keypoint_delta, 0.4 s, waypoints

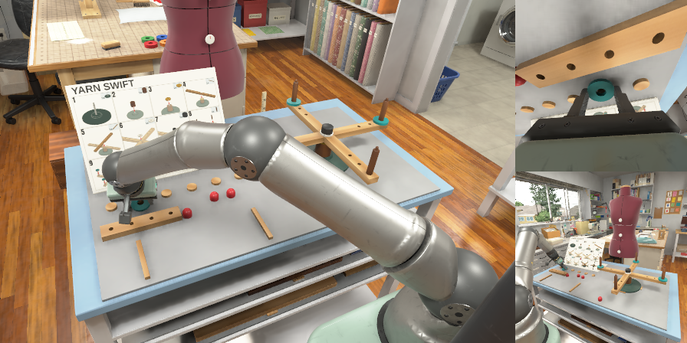R -286 682 710, -8 87 48, -99 0 -17, 47. Base. Camera 714, 3 62 78, 100 -5 0

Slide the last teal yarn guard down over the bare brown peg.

R588460509492499500511500504 B500500500
